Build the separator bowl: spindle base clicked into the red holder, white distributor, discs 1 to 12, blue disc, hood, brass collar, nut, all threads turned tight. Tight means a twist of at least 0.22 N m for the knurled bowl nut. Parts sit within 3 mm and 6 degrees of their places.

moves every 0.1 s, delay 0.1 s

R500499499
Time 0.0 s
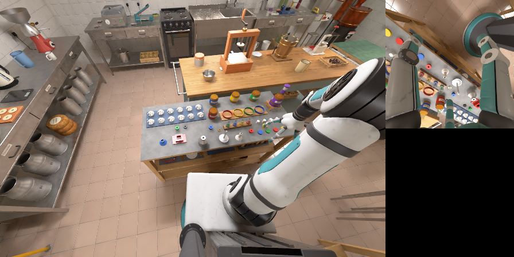C556 R626658349500600500400500503158t500410647i585472647m553573647r447573647l415472647e571536288

B502503502
B507512507
B513525513
B519537520
B524546525
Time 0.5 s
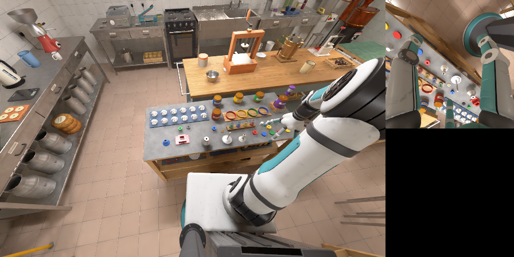C556 R625659349500600500400500503158t500410647i585472647m553573647r447573647l415472647e571536287

B527552529
B529556531
B529556531
B527553530
B524548527
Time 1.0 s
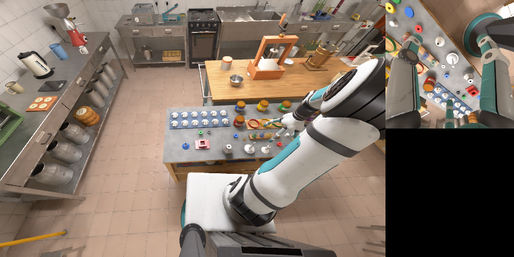C556 R627658349500600500400500503158t500410647i585472647m553573647r447573647l415472647e574536285

B521540523
B516530517
B510518510
hold
hold
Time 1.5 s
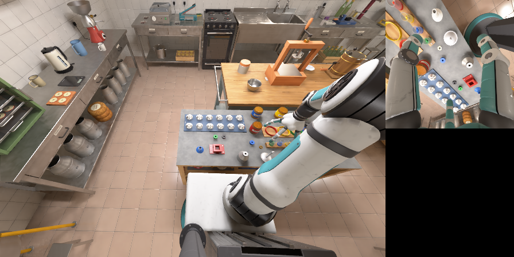C556 R627658348500600500400500503158t500410647i585472647m553573647r447573647l415472647e573536287

hold
hold
hold
hold
hold
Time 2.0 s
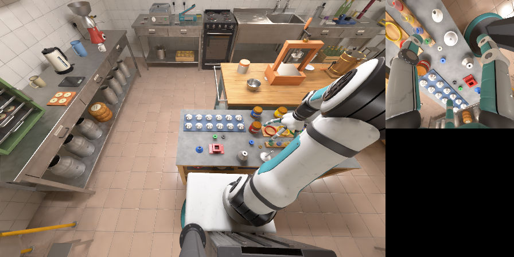C556 R626658349500600500400500503158t500410647i585472647m553573647r447573647l415472647e571536288

hold
R500500498t500501500i499500500l501500500
R500502498500501500500t500504500i496501500m498497500r502497500l504501500
R501504498500502500500t500507500i493502500m496494500r504494500l507502500
R502506497500503500500t500509500i491503500m494492500r506492500l509503500
R503508496500504500500t500510500i491503500m494492500r506492500l509503500
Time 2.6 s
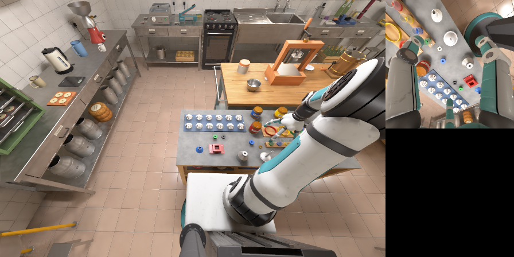C556 R627659349500600500400500504155t500415647i581473647m550569647r450569647l419473647e571536288

R503511495500505500500t500508500i491503500m494492500r506492500l509503500
R504514494500505500500t500506500i490503500m494492500r506492500l510503500
R504515494500506500500t500505500i490504500m494491500r506491500l510504500
R505516494500507500500t500506500i490504500m494491500r506491500l510504500
R505516494500507500500t500507500i490503500m494491500r506491500l510503500
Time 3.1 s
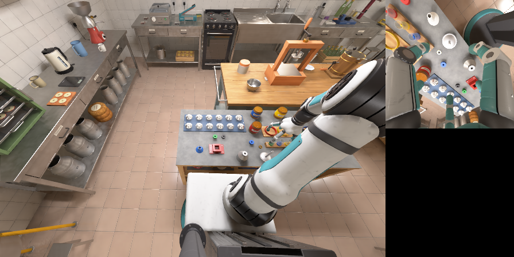C556 R629666346500600500401500513125t500428647i566478647m541556647r459556647l434478647e574538290

R505517493501507499500t500508500i489503500m493491500r507491500l511503500
R505517493501507499500t500508500i489503500m493491500r507491500l511503500
R504517493500507500500t500508500i489504500m493491500r507491500l511504500
R504516494500507500500t500508500i489504500m493491500r507491500l511504500
R505516494500507500500t500508500i490503500m494492500r506492500l510503500
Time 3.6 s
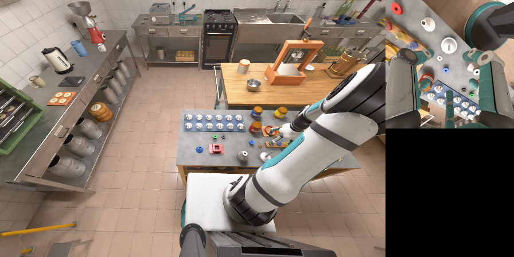C556 R631675343500600500403500526094t500440647i550484647m531542647r469542647l450484647e579541293

R505516493500507500500t500509500i495502500m497495500r503495500l505502500
R505517493500507500500t500510500i496501500m498497500r502497500l504501500
R504517493500507500500
R504517493500507499500t500509498i486504496m491488496r509488496l514504496
R504515494500507499500t500502500i500500499m499499500r501499500l500500499
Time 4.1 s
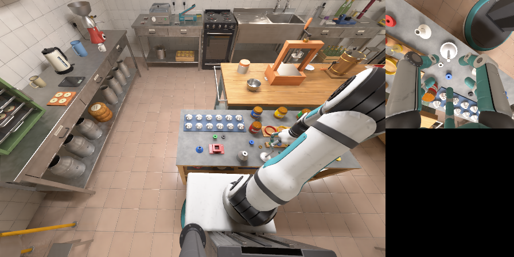C556 R634685340500600500408500539072t500453647i540487647m525535647r475535647l460487647e585545296

R504514494500506500500t500501500i501500500m500501500r500501500l499500500
R503512495500505500500t500501500i506498501m504505501r496505501l494498501
R502509496500504500500i503499501l497499501
R502506497500503500500t500501500
R501504497
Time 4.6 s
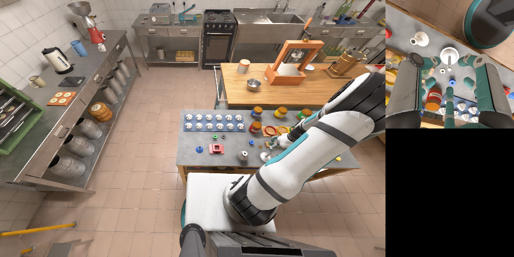C556 R636692338500600500412500548067t500458646i539487646m524533646r476533646l461487646e589549298

R500503498500501500500
R500501499
hold
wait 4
R499498498
hold
